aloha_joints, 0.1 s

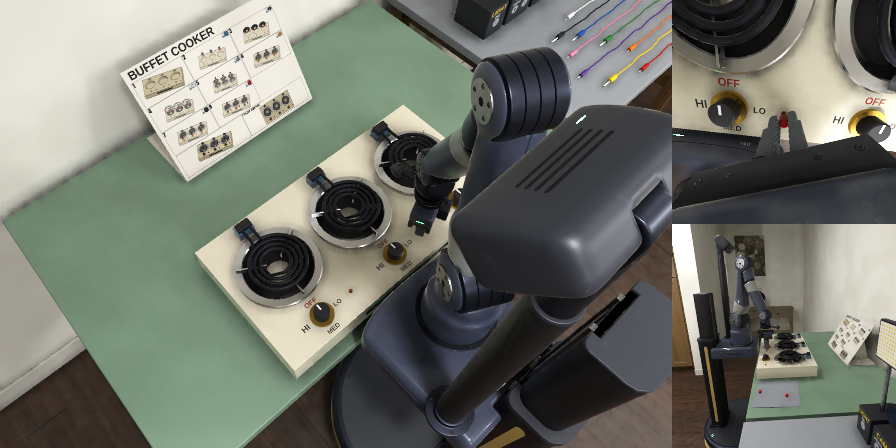R joints 27 17 136 0 27 -52, 242 -92 106, 0 0 -100, 41 -91 -1, 14. Torso joints 530. Base. Camera -62 429 1118, 37 -33 -87, -66 -75 0
[0.473, 0.302, 2.369, 0.003, 0.477, -0.900, 0.13, 0.530, 0.000, 0.000, 0.000]

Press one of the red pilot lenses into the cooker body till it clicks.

[0.472, 0.302, 2.369, 0.002, 0.476, -0.899, 0.07, 0.530, 0.000, 0.000, 0.000]
